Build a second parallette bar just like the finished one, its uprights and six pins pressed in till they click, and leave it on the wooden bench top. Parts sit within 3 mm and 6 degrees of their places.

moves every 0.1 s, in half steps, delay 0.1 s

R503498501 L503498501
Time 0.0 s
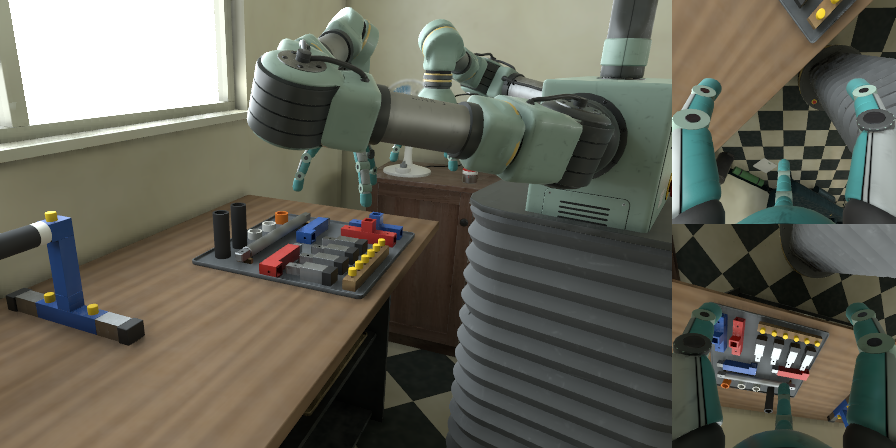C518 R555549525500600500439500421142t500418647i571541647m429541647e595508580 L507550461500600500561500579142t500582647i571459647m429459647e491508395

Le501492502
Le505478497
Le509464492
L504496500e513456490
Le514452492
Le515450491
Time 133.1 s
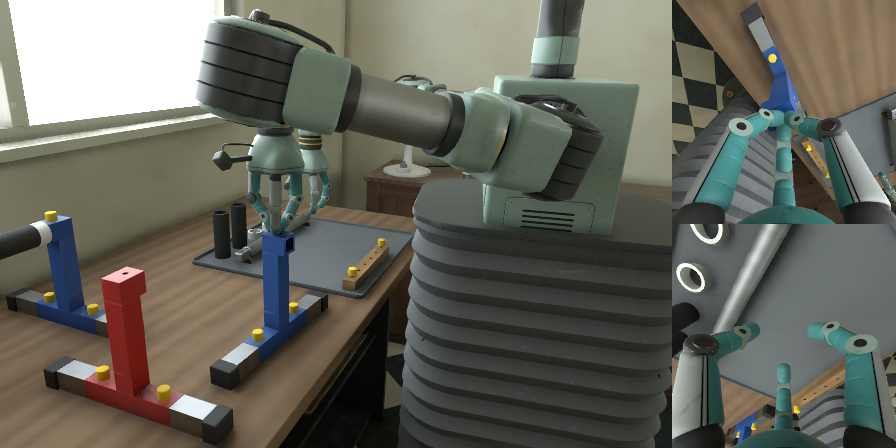C518 R486591570500600498595499468062t500461646i533520646m466520646e553521589 L478563447499600500408499539000t500507646i507497646m494496646e482501377

Li464521463m536522462
Li464521464m536522463
R500500498
hold
Lm537523463
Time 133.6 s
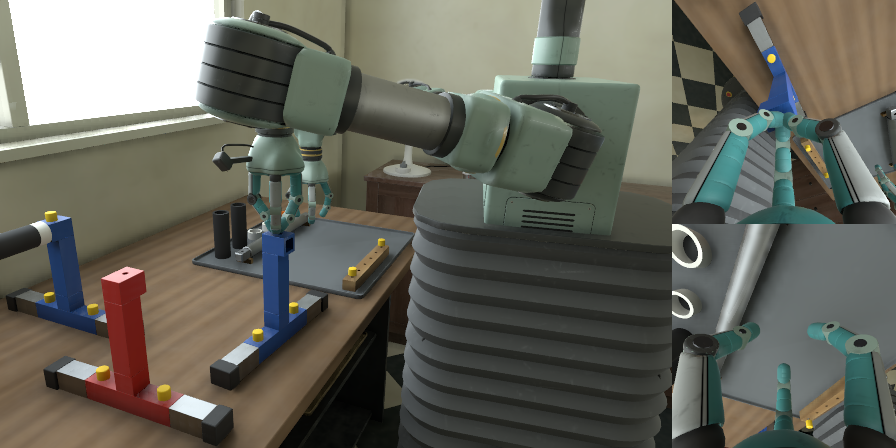C518 R486597572500600500592500461062t500461646i533520646m466520646e553524588 L478563447499600501408499539000t500505645i506497645m496496645e482501377

hold
hold
R497498496
R495498497 L501530494
hold
hold
R497498496
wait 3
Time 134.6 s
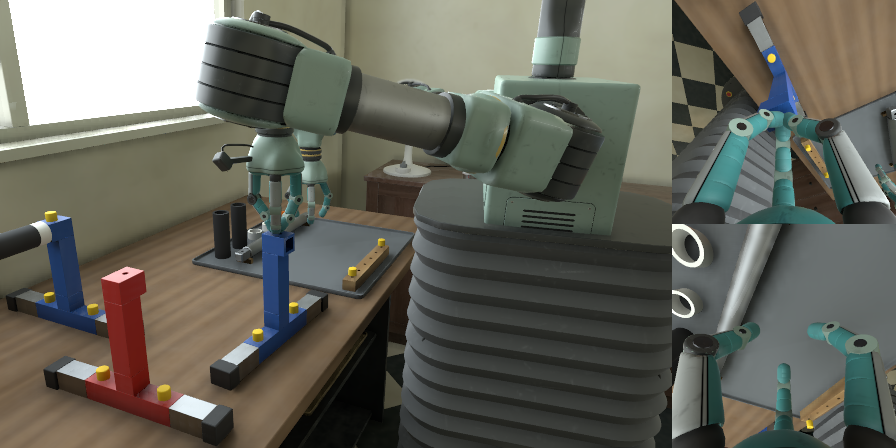C518 R486597571500600500592500461062t500461646i533520646m466520646e552525588 L478563447499600501408499539000t500505645i506497645m496496645e482501377

L501506494
L501482492498502498500
L495456482500512498500
L487436469500524500500t500469477i463521463
L476440445500546500500m537523461
L465460424500566500500
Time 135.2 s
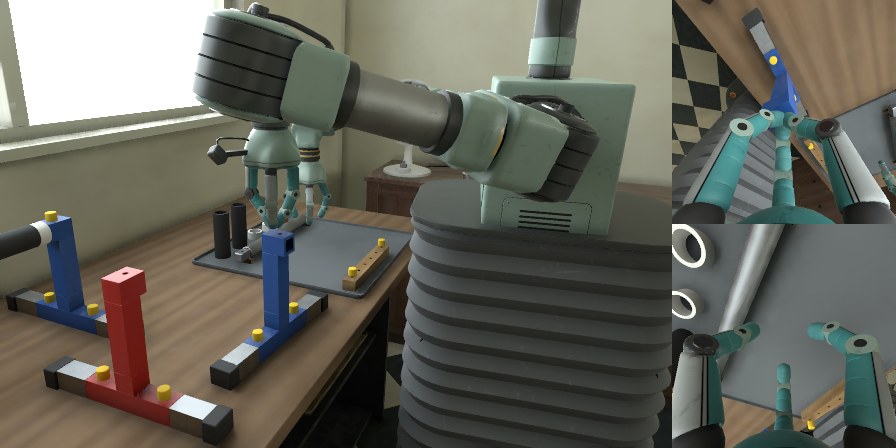C518 R485598572500600500592500461062t500461646i533520646m466520646e552525588 L477559446500600500410500544000t500505645i506497646m496496646e483498375

L452482408500582500500
L445490401500590500500
L441494397500594500500
L442496395500594500500t500474481i468518470m532520469
L442496395500596500500t500480486i474514478m526516477
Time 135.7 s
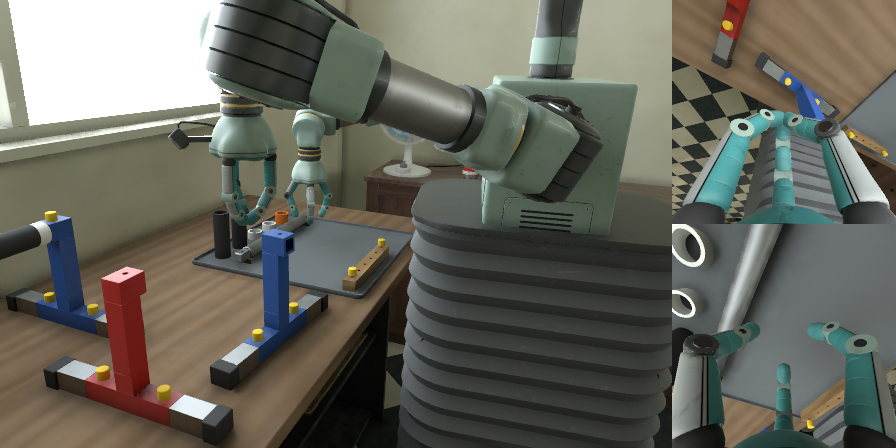C518 R485597571500600500592500461062t500461646i533520646m466520646e553524588 L468554429501600500444500583000t500505646i506497646m496496646e490495362

L444496395500596500500t500486491i481510486m519511485
L447494401500592502500t500492495i489506493m511507492
L450496408500584502500t500499498i497501498m504502498
L463508429498566502500i497502498m504502498
L475518453498544500500i497502498m504502498
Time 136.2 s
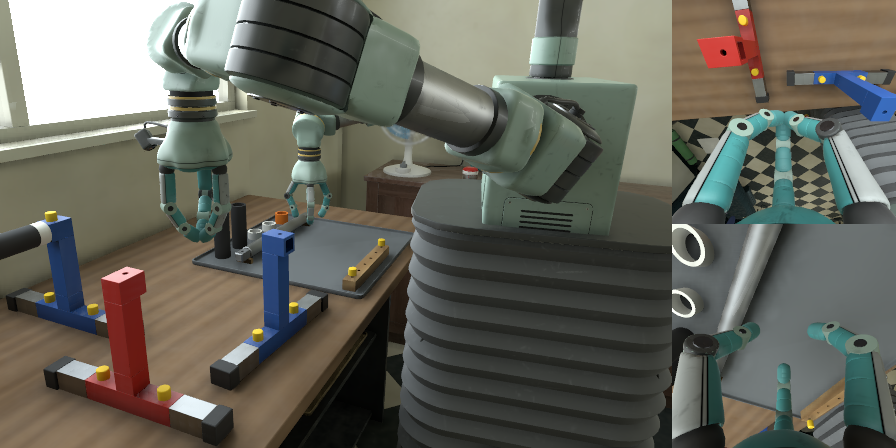C518 R485597571500600500592500461062t500461646i533520646m466520646e553524588 L456554409500600500502500600000t500507646i507497646m495496647e497495351

L488518475498524500500
hold
hold
hold
hold
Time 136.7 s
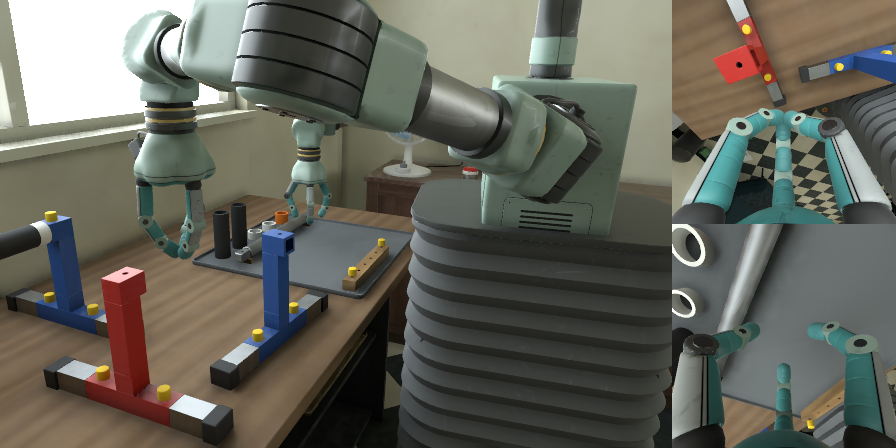C518 R485597571500600500592500461062t500461646i533520646m466520646e553524588 L453557403500600500522500598000t500508646i508497646m495496647e498496349

B501501500
B507504500
B519509499
B530514498
Lt500496499 B537517497
B536517498
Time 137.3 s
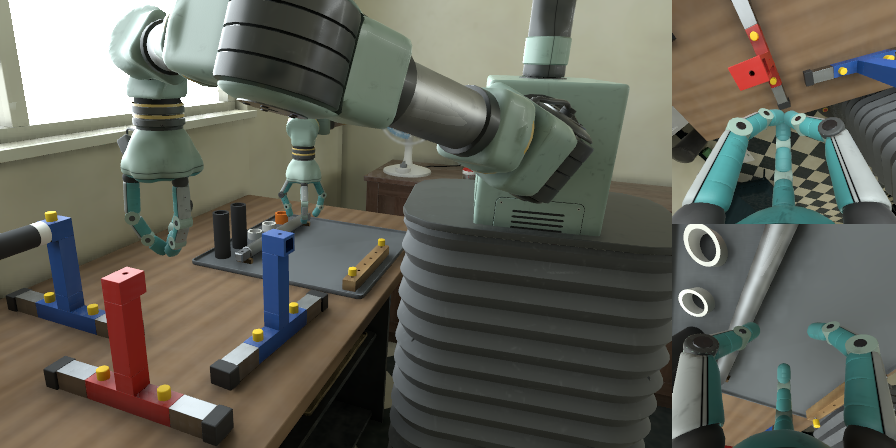C518 R479597570500600500592500461062t500461646i533520646m466520646e545525587 L447556403500600499522501597000t500508646i508497646m495496647e489496348

B529514498
B516508499
hold
hold
hold
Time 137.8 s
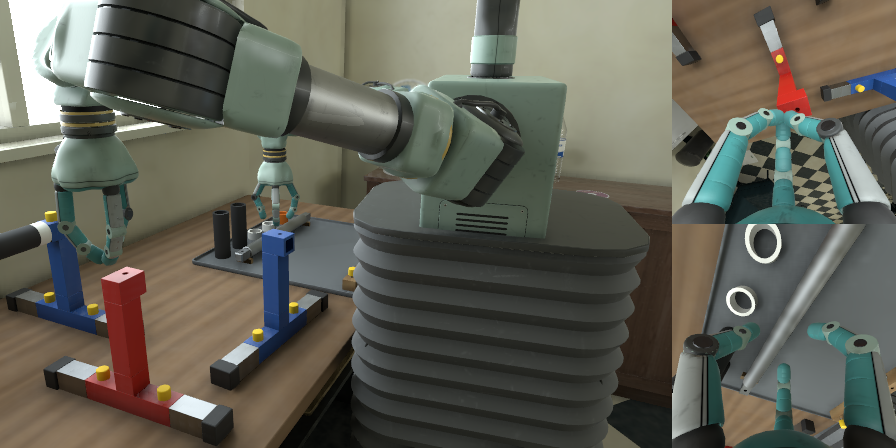C518 R464597568501600500592499460062t500461646i533520646m466520646e534524585 L431557400501600500523500597000t500508646i508497647m495496647e477496345

hold
hold
hold
hold
hold
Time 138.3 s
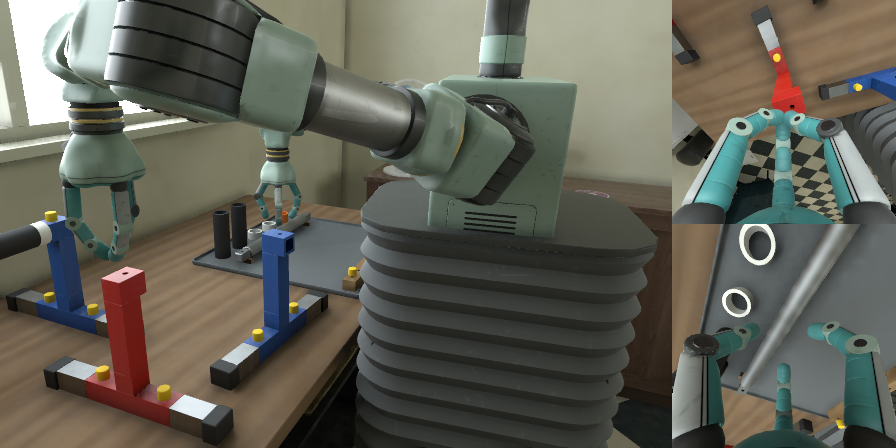C518 R465598568501600500592499460062t500461646i533520646m466520646e533525585 L431557401501600499523500597000t500508646i508497647m495496647e476496346

hold
hold
hold
hold
Li496502498
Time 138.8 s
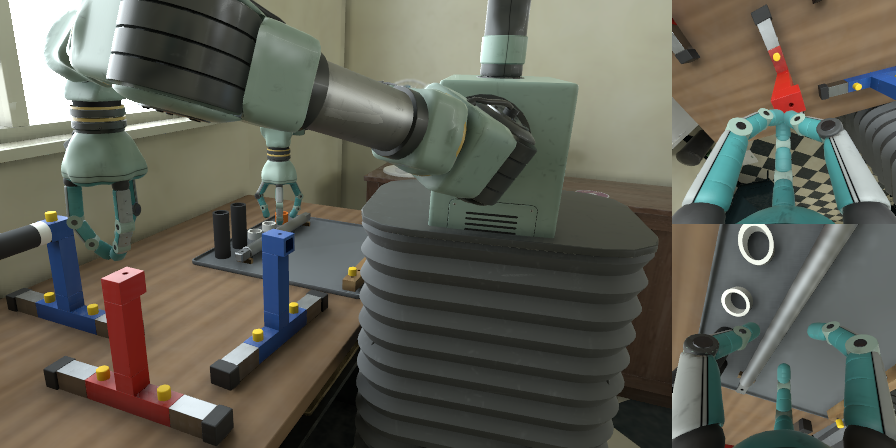C518 R466597568500600500592500460062t500461646i533520646m466520646e533524585 L432557401500600499523500597000t500508646i508497647m495496647e476496346

R504502499 L504500497
R504524497t500506499i492495498m508495498 L504512497
R504548497t500502500i499499500m502499500 L501526496
R504562497t500508498i489494497m510494497 L499534496
R502560498t500499501i503501501m498501501 L499534496
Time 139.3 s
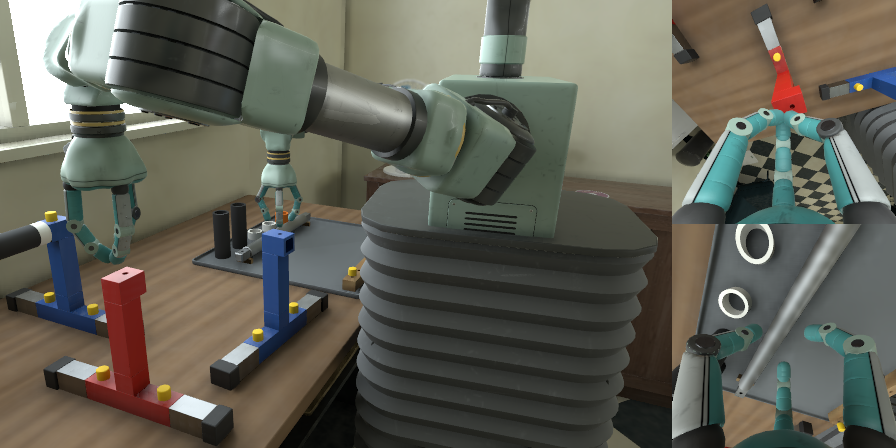C518 R466600568500600500592500460053t500464646i529517646m470517645e533526585 L432558400500600499523500597000t500508646i508497647m495496647e476497345

R502540498 L500530498
Rm495503502 L502524498
L504518497502500502500
R504500499 L504518497t500490494i487507492m512507492
Lt500478486i473515479m526515478
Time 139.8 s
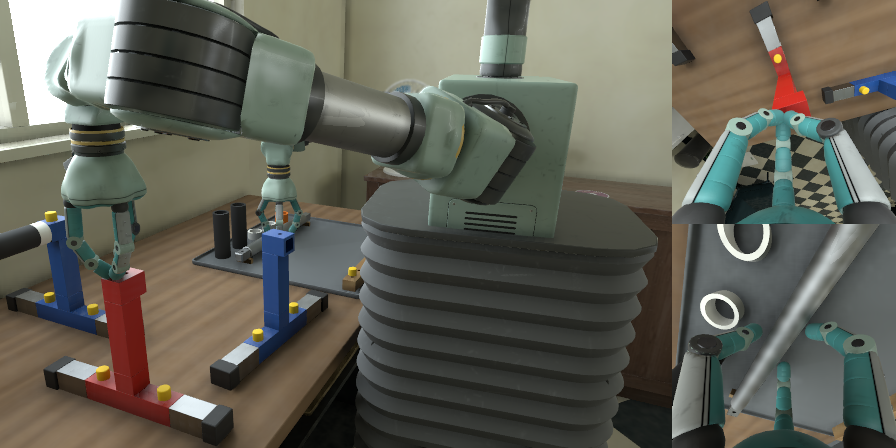C518 R466608568500600500592500460057t500464647i532518647m468518647e532530584 L432563400500600500523500597000t500507646i508497646m495496646e476500345

L502518498500500498500t500469476i463520463m536522462
Lt500469477i463520463m536522462
hold
hold
hold
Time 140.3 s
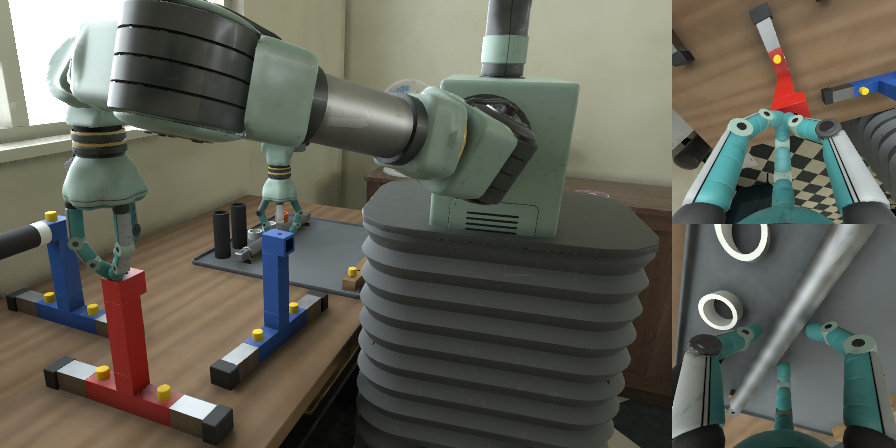C518 R466609568500600500592500460057t500463647i532518647m468518647e532531584 L432563400499600500523500597000t500505645i506497645m496496645e476500345

Rt500501500i499500500m501500500 Lt500470477m536523462
Rt500510500i492496500m508495500
Rt500513500i489494500m510494500
Rt500513500i490494500m511494500
R500498498t500502499i495497500m504498500
Rt500514493i485491492m515490492
Rt500526486i472483481m528482481
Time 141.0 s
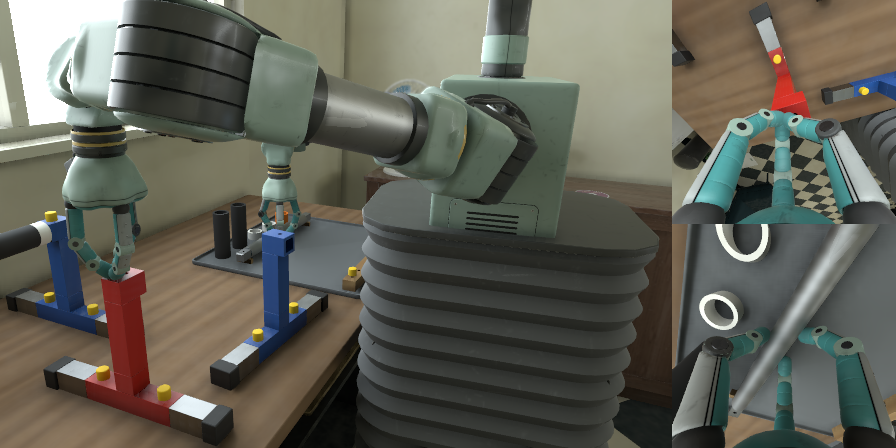C518 R466609568500600500592500460038t500473648i523514647m478515647e532531584 L432563400499600500523500597000t500505645i506497645m497496645e476500345

Rt500534480i468479474m533478473
Ri479480482m522479481
Rt500537478i486477486m514477486
Rt500535480i487476486m513476486
Rt500534480m512475485
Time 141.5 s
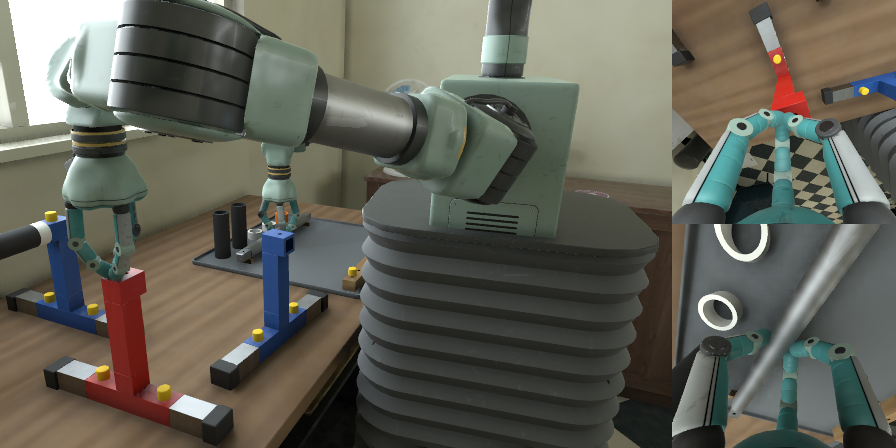C518 R466609568500600500592500460019t500475646i506513640m494513640e532531584 L432563400499600500523500597000t500505645i506497645m497496645e476500345

R500494498i488475485m512474485
R500486498
R500476498i490474485m510474485
R499446496
R501410494t500535479i491474486m508473486
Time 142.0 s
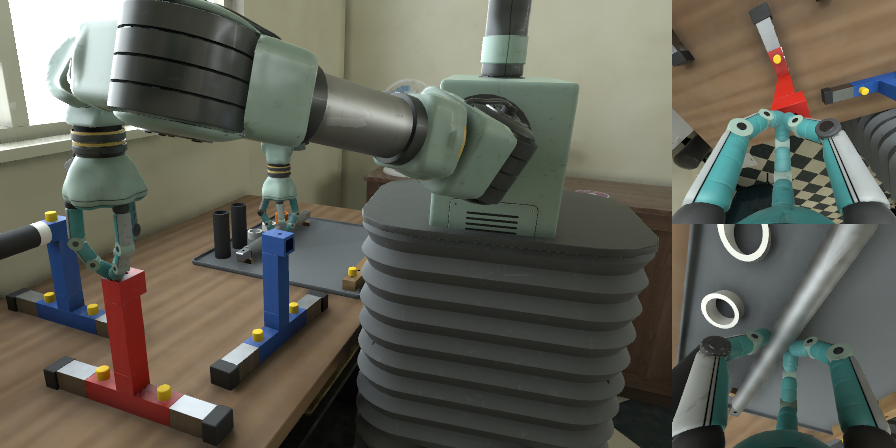C518 R466607568500600500592500460019t500475646i506512641m495512641e532530584 L432563400500600500523500597000t500505645i506497645m497496645e476500345

R502386471
R505386439500498500500t500536479i493473487m506472487
R507406400
R507430373t500536478i494472487m505472487
R508446357i495472487m504471487
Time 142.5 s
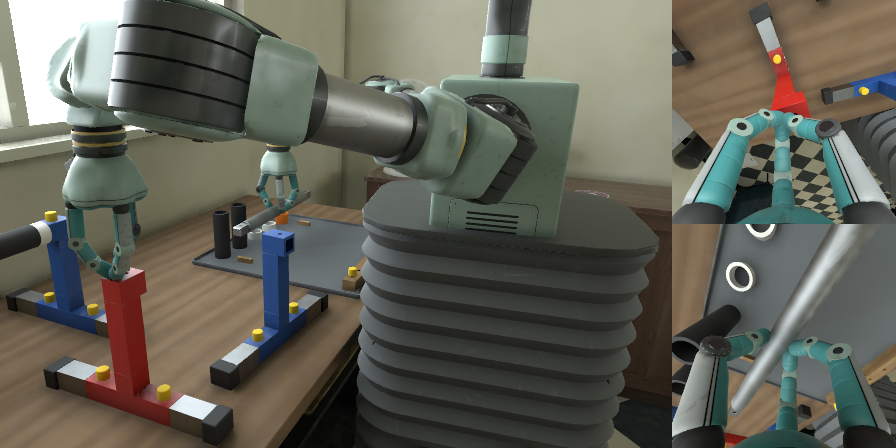C518 R467589558500600500592500461019t500474646i506512641m495512641e532521584 L432563400499600500523500597000t500505645i506497645m497496645e476500345

R510454351i496471488m503471488
R510458351
R509458349500498498500
R509460349t500535481i480480479m521480479
R509458349
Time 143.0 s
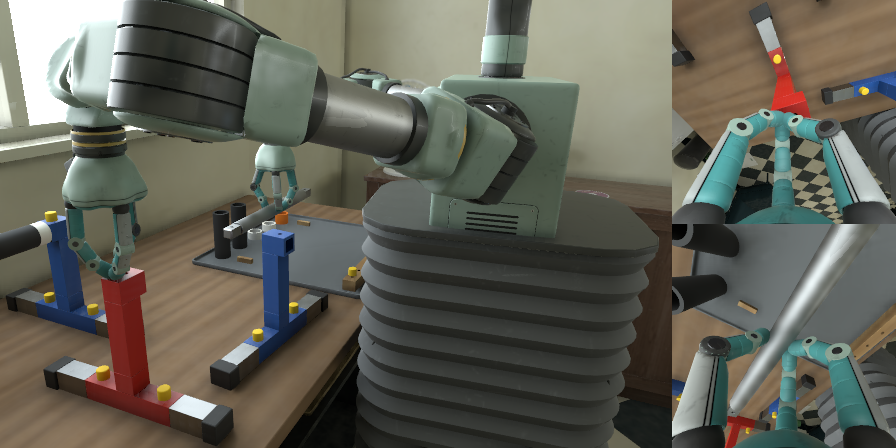C518 R468580530500600500592500461018t500474646i506511641m494511642e522517577 L432563400499600500523500597000t500505645i506497645m497496645e476500345

R509458349
R509458349
R505462349
R497464349
R485470349
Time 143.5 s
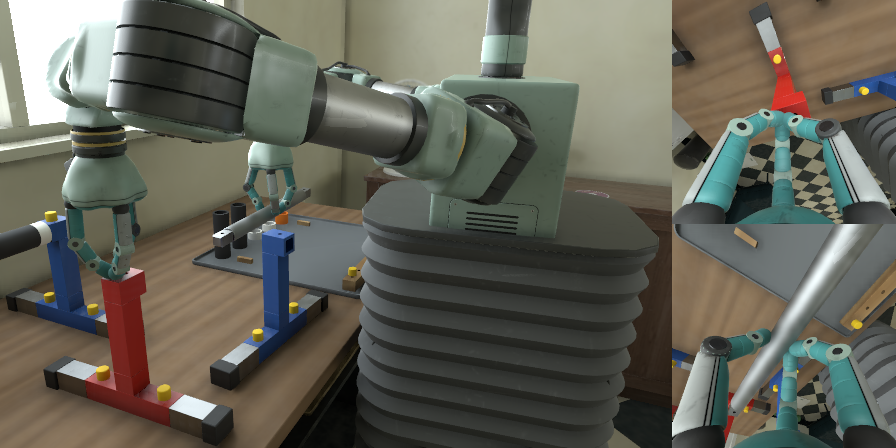C518 R469573500501600500592499462019t500475646i505513641m495513641e506514563 L432563400500600500523500597000t500505645i506497645m497496645e476500345

R473474350498500498500
R461482352
R454486355
R449490362
R450492372
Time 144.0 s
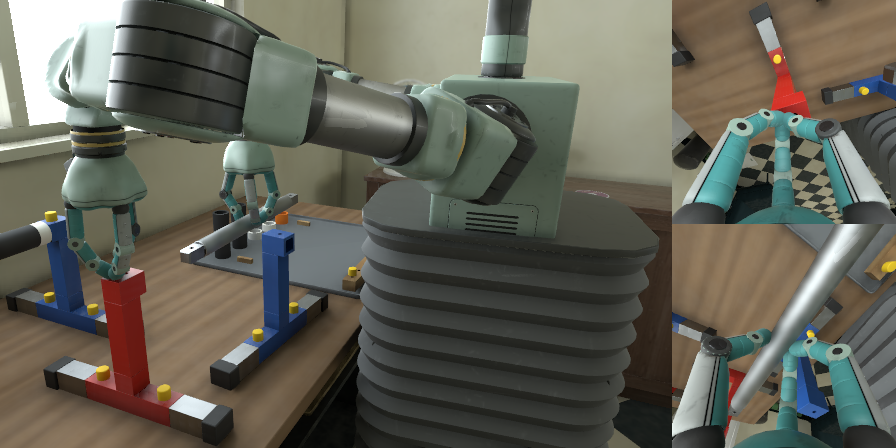C518 R463569471502600500592498462018t500475646i505512641m495513641e491511538 L432563400500600500523500597000t500505645i506497645m497496645e476500345

R457494393
R467494416
R478496447
hold
R497496490
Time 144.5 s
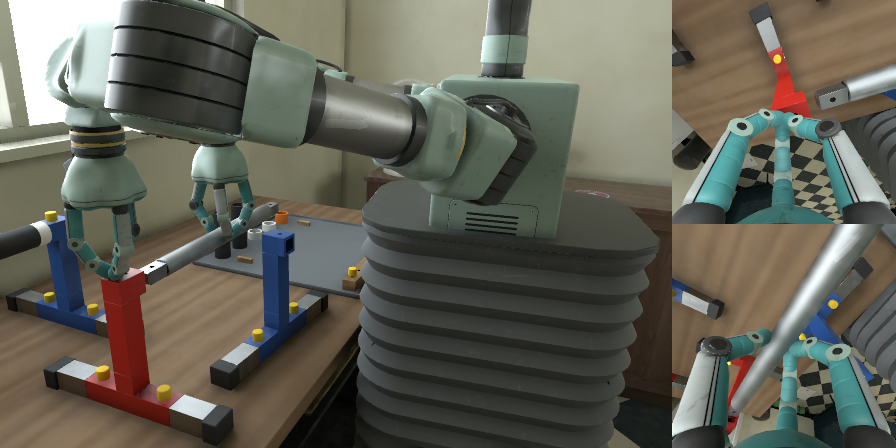C518 R455569453502600500592498462018t500476646i505513641m495513641e485511517 L432563400500600501523500597000t500505645i506497645m497496645e476500345

R500496498
hold
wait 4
R503498504
R503498506
hold
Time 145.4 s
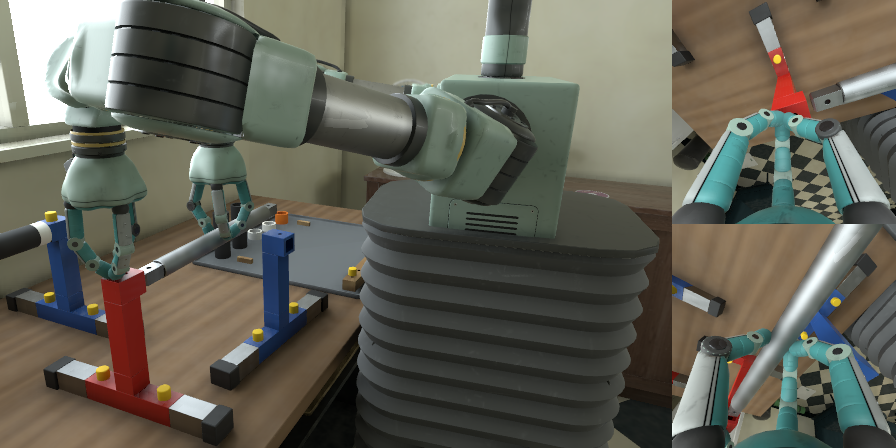C518 R455569452502600499592498462019t500475646i505513641m495513641e485511515 L432563400500600501523500597000t500505645i506497645m497496645e476500345

hold
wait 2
R500494498
R499492496
R498490490
R496492486
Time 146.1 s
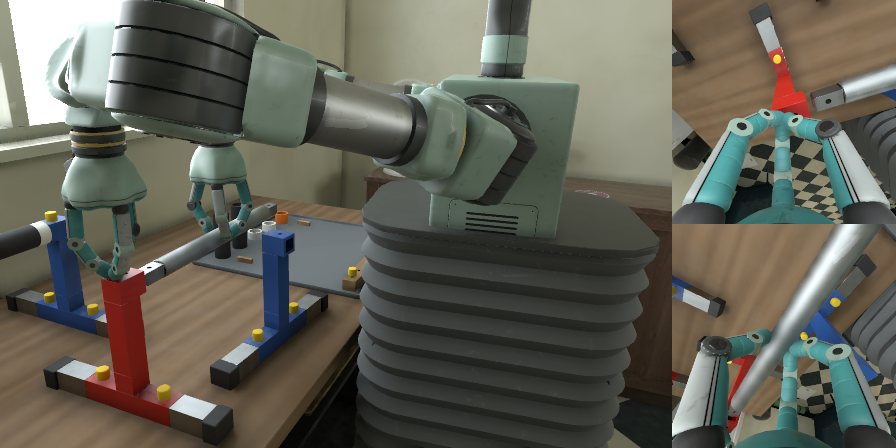C518 R455569452502600499592498462019t500475646i505513641m495513642e485511516 L432563400500600501523500597000t500505645i506497645m497496645e476500345

R495494483
R493496481
R490496477
R490496475
R490496471
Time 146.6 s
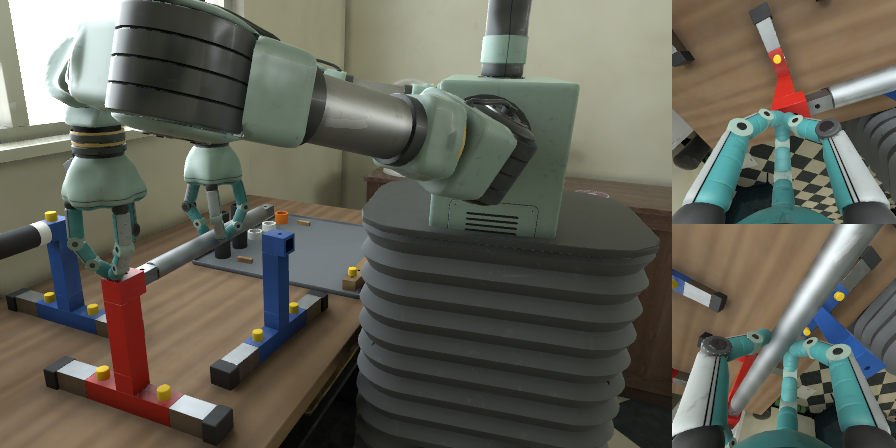C518 R453568448502600499592498462019t500475646i505513641m495513642e485510512 L432563400500600501523500597000t500505645i506497645m497496645e476500345

R490496471
R490496473
R490498475498500502500
R493500483496500503500
R497502490494500503500
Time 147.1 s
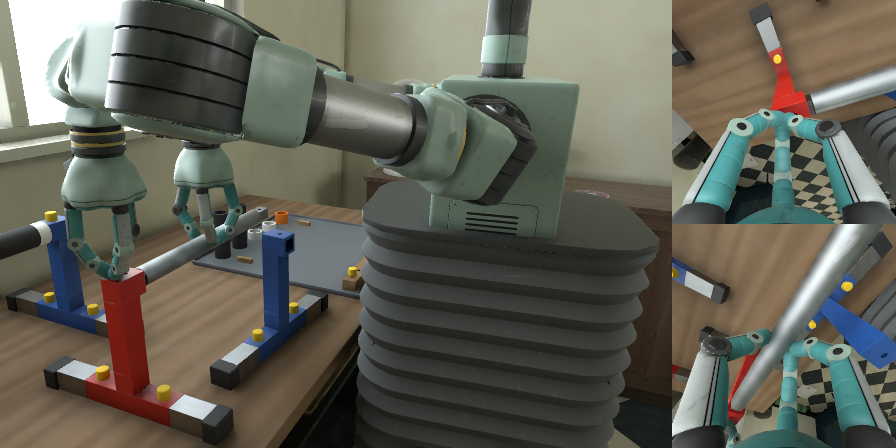C518 R451568443502600499592498462019t500475646i505513641m495513641e484510505 L432563400499600501523500597000t500505645i506497645m497496645e476500345

hold
R500500500
hold
hold
hold
Rt500530484i481484482m519484482
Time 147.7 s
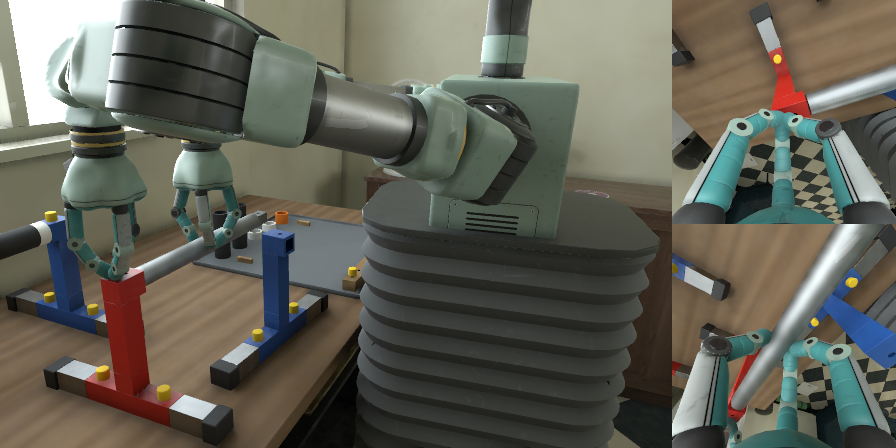C518 R451569442501600497592498462019t500476646i505513641m495513641e484511506 L432563400499600500523500597000t500505645i506497645m497496645e476500345

R500496502t500514493i496493495m504493495
Rt500495499i516505503m484505503
Rt500487501i524509505m476509505
R502496502t500485502i524509505m476509505
R503494504t500491502i516502503m484502503
R501476506i507498501m493498501
R500458512500498500500
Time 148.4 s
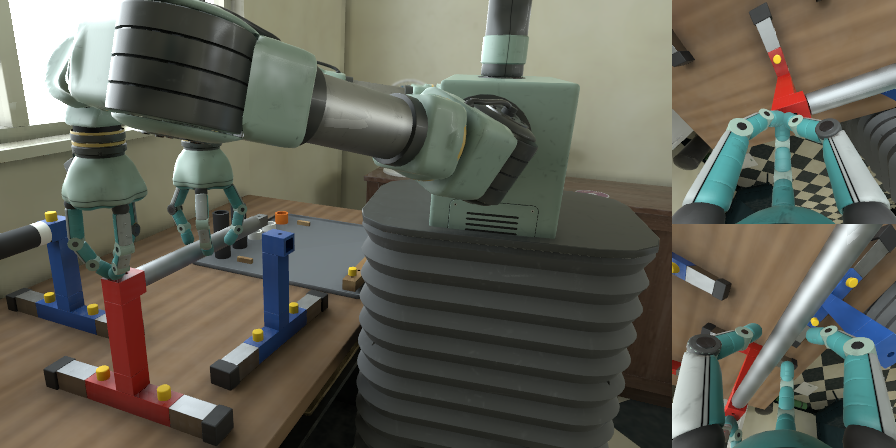C518 R451568442500600497592498462058t500462647i530521646m470521646e484511506 L432563400499600501523500597000t500505645i506497645m497496645e476500345

R498450537502492500500t500501500i500499500
R496456567502488500500
R491472602502480500500
R489484627500476500500
R490492643500474500500
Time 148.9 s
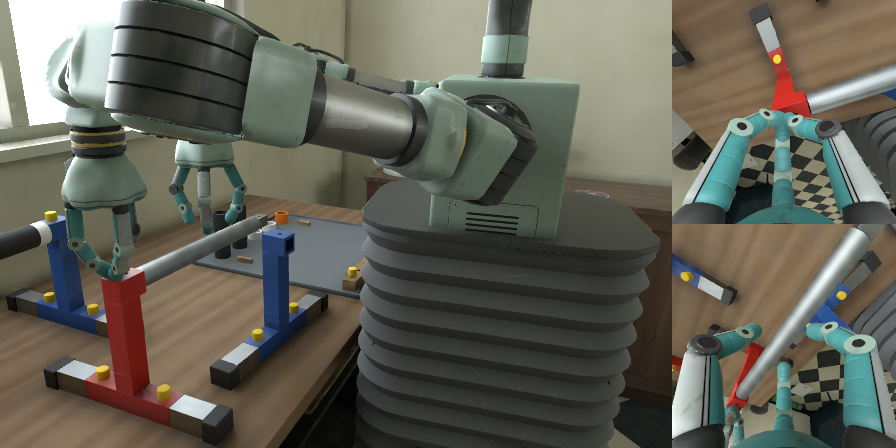C518 R450561451500600498594499467058t500463647i532519647m468519647e485505513 L432563400499600501523499597000t500505645i506497645m497496645e476500345

R490496647500472500500
R490498649500472502500
R490500649502472502500
R490502649502472500500
R492502649502472500500e545504596
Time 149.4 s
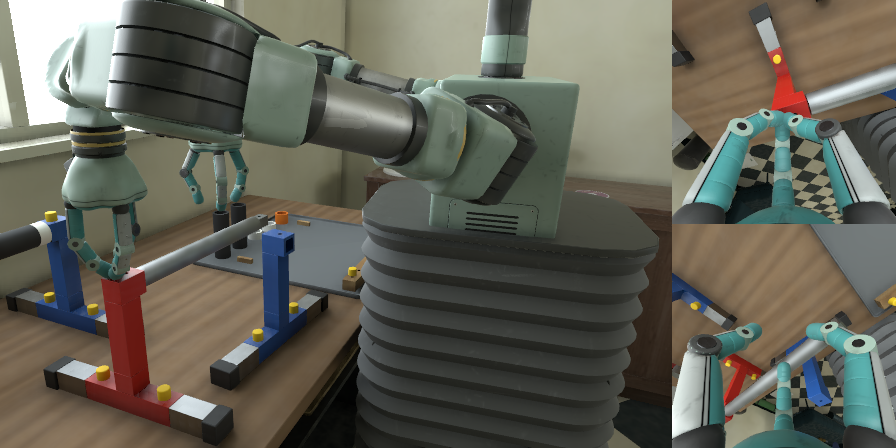C518 R448560479500600498599500485058t500463647i532519647m468519647e491503535 L432563400500600501523500597000t500505645i506497645m497496645e476500345

R494506649502472500500
R497508650502472500500
R499512650502474500500
R498512648500474502500
R500514648500474502500
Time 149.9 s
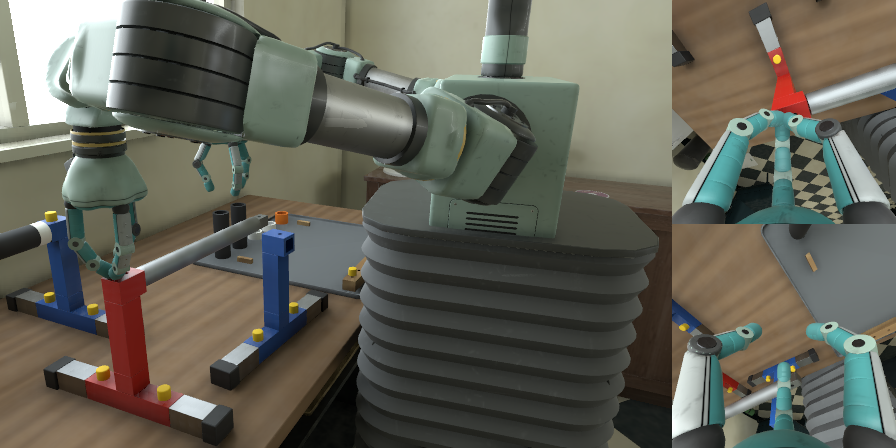C518 R447562508500600499600500504058t500463647i532519647m468519647e501503553 L432563400500600501523500597000t500505645i506497645m497496645e476500345

R502518647502474502500
R504520647502474500500
R504520647502474500500
R504520647502474500500
R504520647502474502500
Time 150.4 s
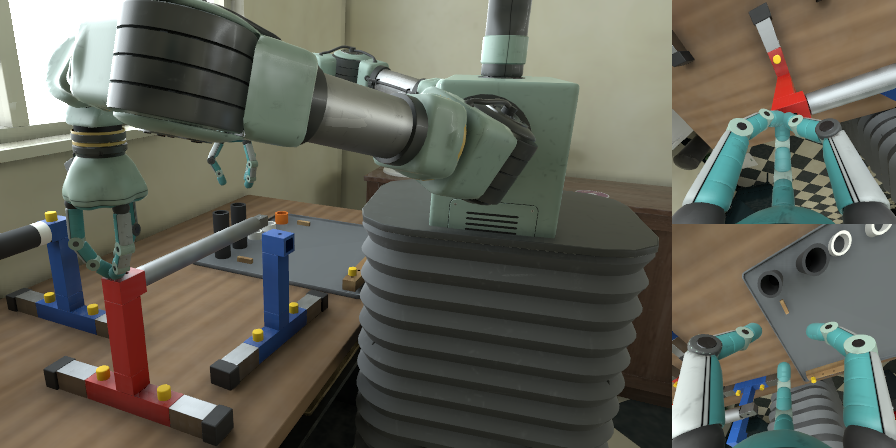C518 R447565537500600499598500522058t500463647i532519647m468519647e511505566 L432563400499600500523500597000t500505645i506497645m497496645e476500345

R504522645502472502500
R504524643502474502500
R504542631502476500500
R505562611502480500500
R503594574502486500500
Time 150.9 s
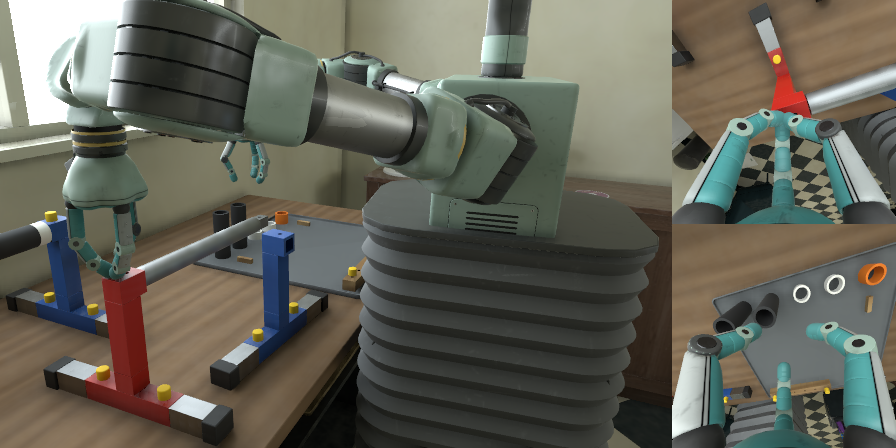C518 R447570566500600499592501538058t500463647i532519647m468519647e518508573 L432563401499600500523500597000t500505645i506497645m497496645e476500345

R502618540
R500634516
R501634504
R500614500
R502586498
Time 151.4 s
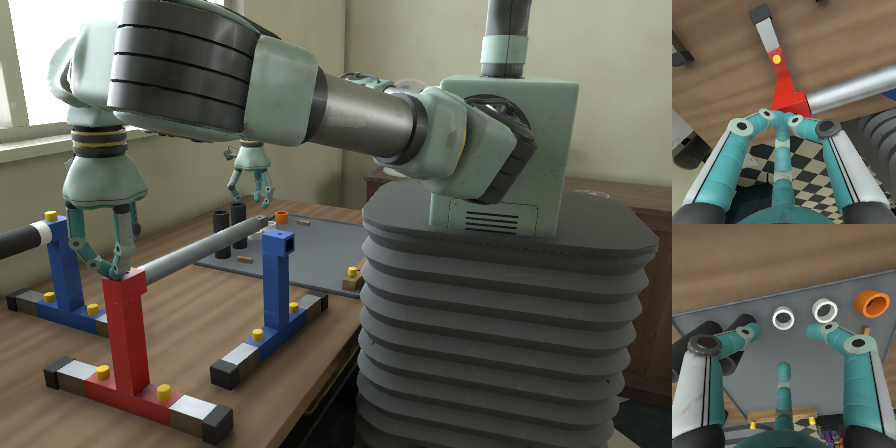C518 R448593576500600500590500544058t500463647i532519647m468519647e517521574 L432563401499600500523500597000t500505645i506497645m497496645e476500345

R501552496
hold
hold
hold
hold
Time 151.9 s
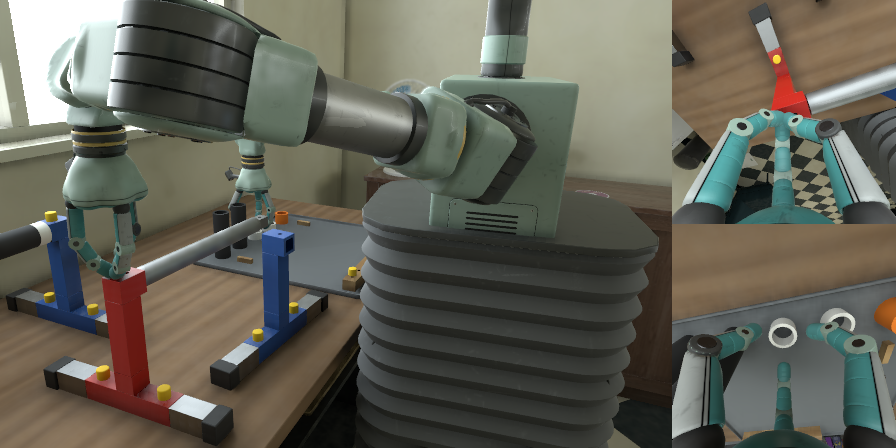C518 R448604576500600500590500544058t500463647i532519647m468519647e516527573 L432563401499600500523500597000t500505645i506497645m497496645e476500345

hold
R500498500
Rt500501500m501499500
Rt500505499i495497499m506497499
R500500498t500502500i498499500m502499500
R501516496
R501532496t500499500
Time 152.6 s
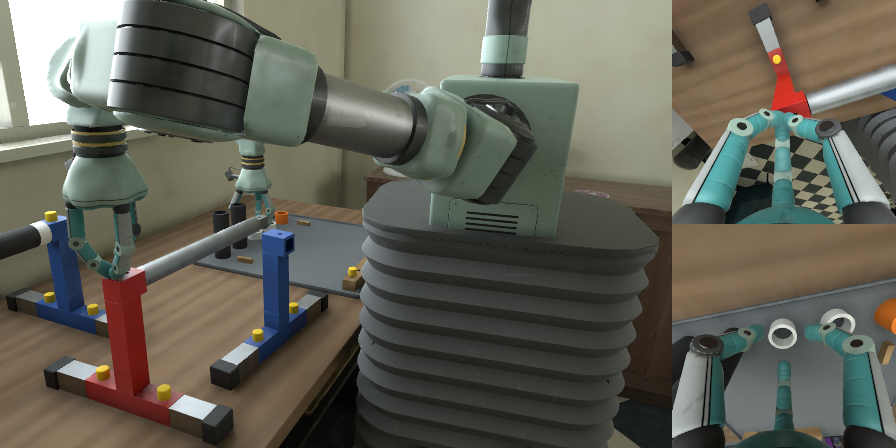C518 R448604576500600500590500544052t500466647i529517646m471517646e516528573 L432563401499600500523500597000t500505645i506497645m497496645e476500345

R502544498
R502542498
R502530498
hold
hold
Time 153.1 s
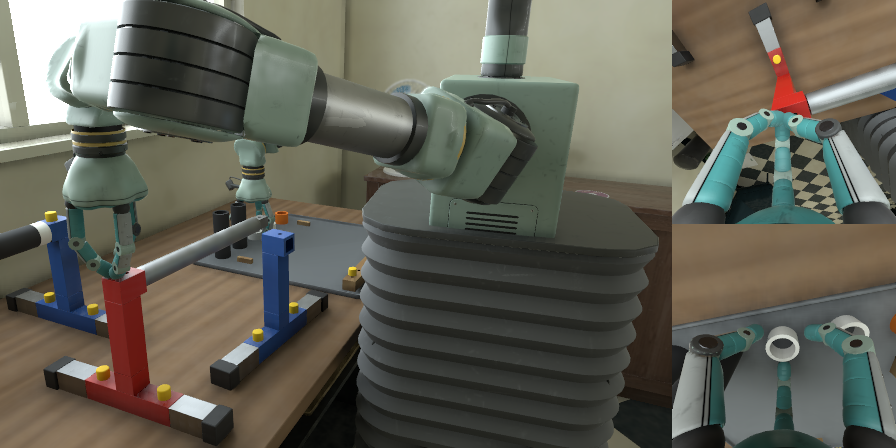C518 R448612576500600500590500544053t500465647i530518647m470517647e515532572 L432563401499600500523500597000t500505645i506497645m497496645e476500345

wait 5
R499498496m499500500
hold
hold
Rt500508500i493496500m507496500
Rt500503499i496497499m504497499
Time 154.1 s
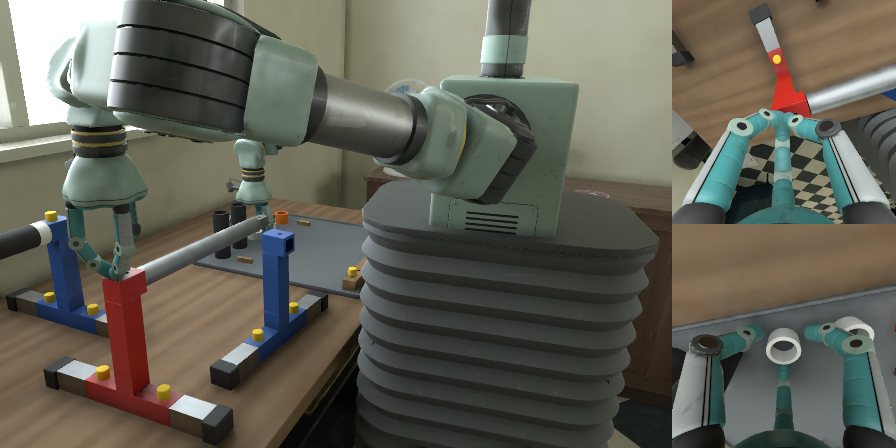C518 R448612576500600500590500544053t500465647i530518647m470517647e515532572 L432563401499600500523500597000t500505645i506497645m497496645e476500345

Rt500514495i482490493m518489493
Rt500525489i469482482m531482482
Rt500531484i464479474m536480474
Ri467481476m533481476
R502482498
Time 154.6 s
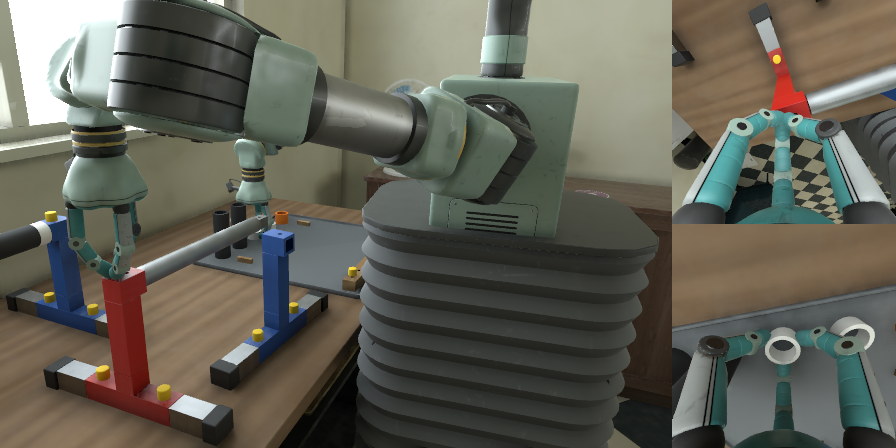C518 R448613576500600500590500544031t500475644i520511644m480511644e515532572 L432563401499600500523500597000t500505645i506497645m497496645e476500345

R502454498
R502418498
R502384498
R503364491496498501500
R507360481492498503500
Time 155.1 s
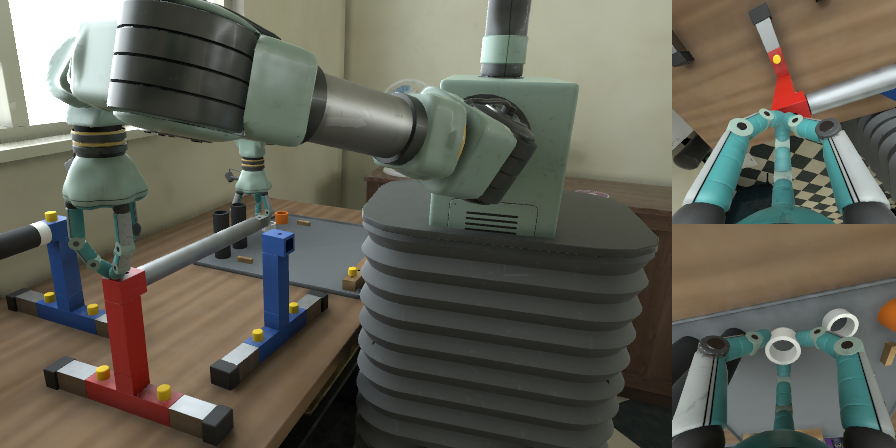C518 R448603576500600500590500544031t500476644i520512644m480511644e517526574 L432563401499600500523500597000t500505645i506497645m497496645e476500345

R516380457479498507500
R529414423464496516500
R540444393449494522500
R547464373441492525500
R550472365436490528500
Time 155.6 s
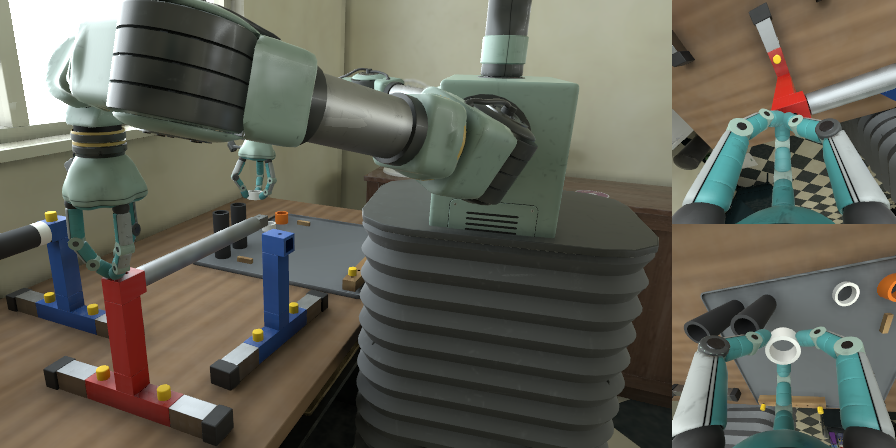C518 R451582565493598484588514545031t500476644i520512644m480511644e525517580 L432563400499600500523500597000t500505645i506497645m497496645e476500345

R551476359432490531500
R553480356428492533500
R553482356425492538500
R553484356419492541500
R553486356416494543500
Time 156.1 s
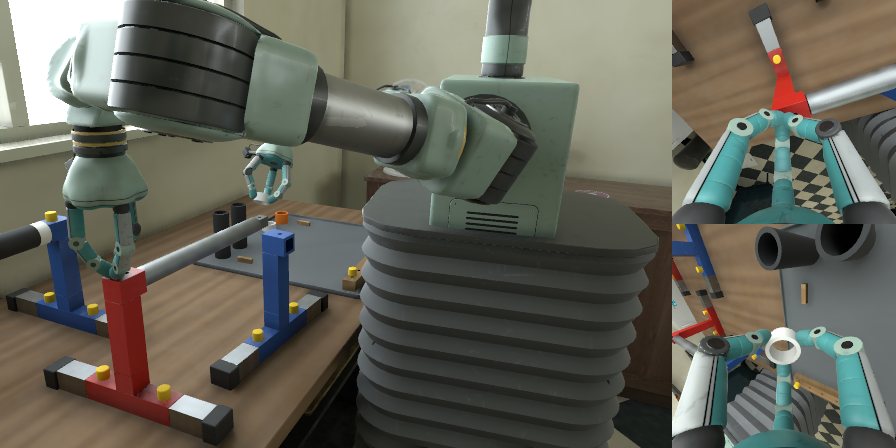C518 R460577537476579443579550536031t500476644i520512644m480511644e542529589 L432563401499600500523500597000t500505645i506497645m497496645e476500345

R552490361412494546500
R548494365412496546500
R539496373416500545500
R525498375427502539500
R509498385442504531500
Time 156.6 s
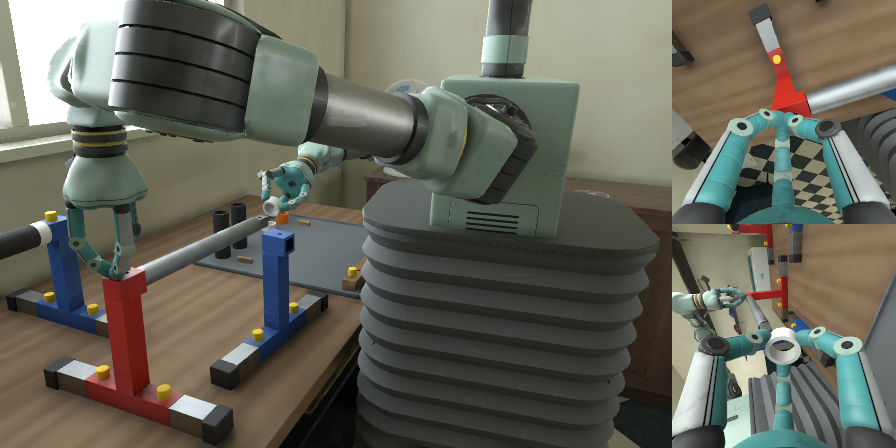C518 R470574509464526410557582501031t500476644i520512644m480511644e556551588 L432563401499600500523500597000t500505645i506497645m497496645e476500345

R495500402463502520500
R489498427
hold
R495498479
hold
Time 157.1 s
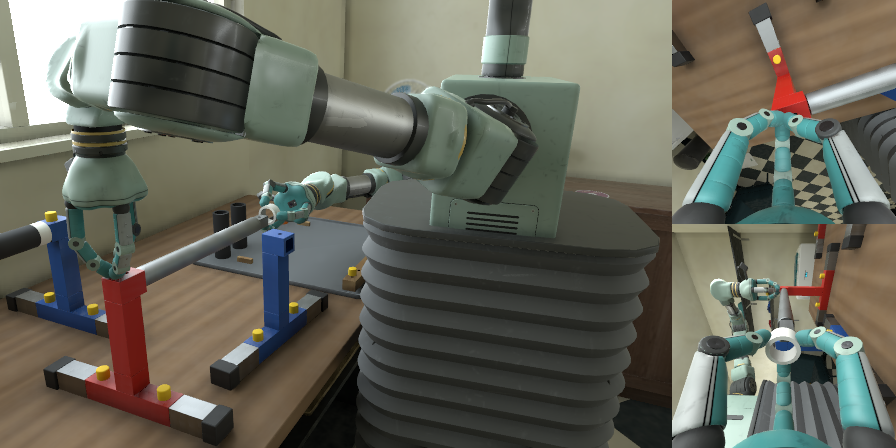C518 R470573491462497408545587479031t500476644i520512644m480511644e554570579 L432563400499600500523500597000t500505645i506497645m497496645e475500345

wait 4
R500500498
hold
hold
R499502496498502500500
R501504492496502501500
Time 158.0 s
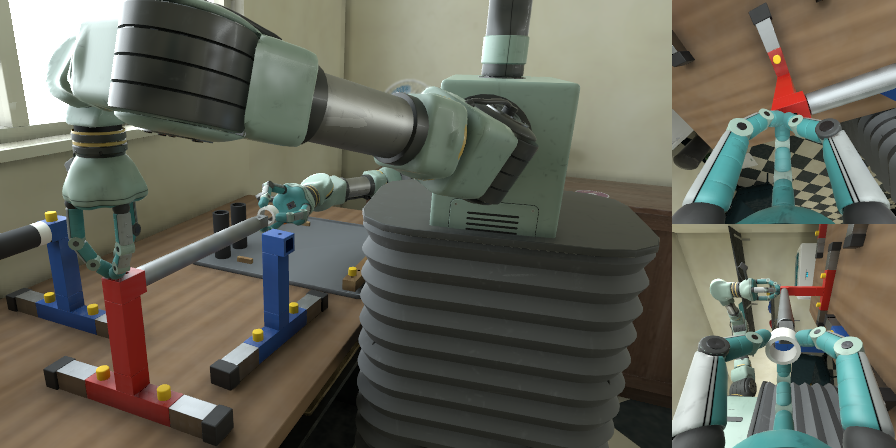C518 R470573491462497408545587478031t500476644i520512644m480511644e554571579 L432563400499600500523500597000t500505645i506497645m497496645e476500345

R500506484494502503500
R497504478
R492502471
R487498466
R486498460
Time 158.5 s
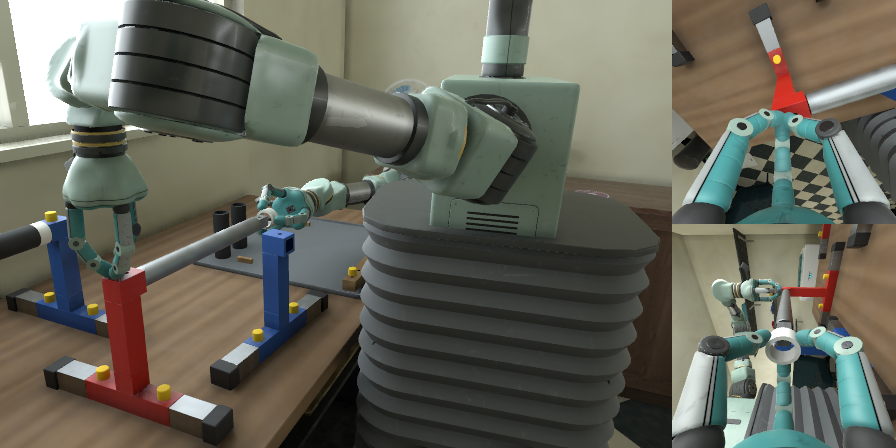C518 R469574488461494408544587476031t500476644i520512644m480511644e553574576 L432563401499600500523500597000t500505645i506497645m497496645e475500345

R483496458
R483496454
R481496454e461502482
R481496452e459502482
R481496456e463502481
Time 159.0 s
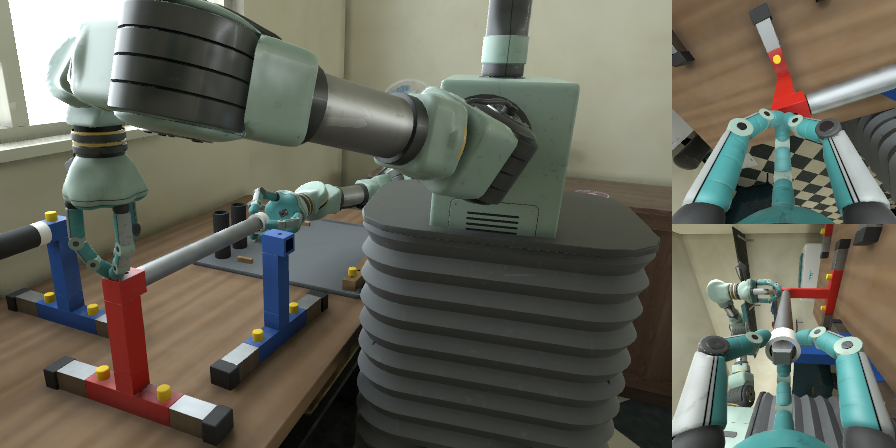C518 R466574480461494408543587476031t500476644i520512644m480511644e547576573 L432563400499600500523500597000t500505645i506497645m497496645e475500345

R487498468e474504486
R493498481e485502492
hold
hold
hold
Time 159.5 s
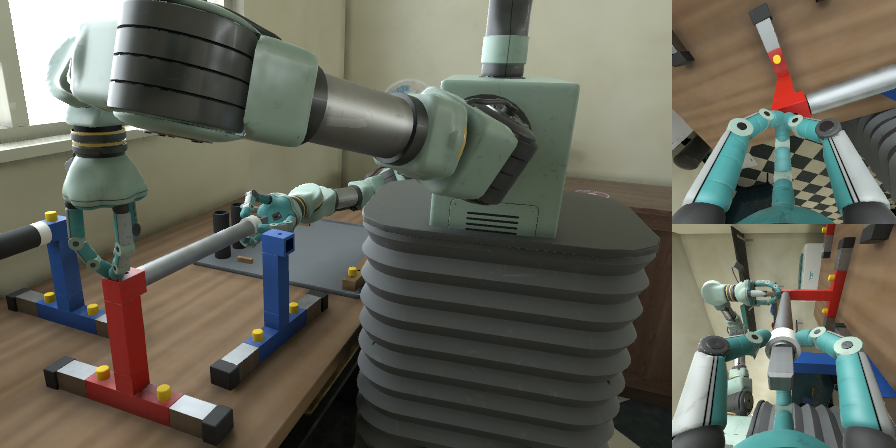C518 R464574474461494408543587476031t500476644i520512644m480511644e542576571 L432563401499600500523500597000t500505645i506497645m497496645e475500345

Rt500522489i475485484m526486484
R502498500t500508497i491494496m510495496
Rt500499500i501500500m499500500
Rt500498500i501501500m498501500
Rt500497500i502501500m498501500
R501500504t500497500i502502500m497501500
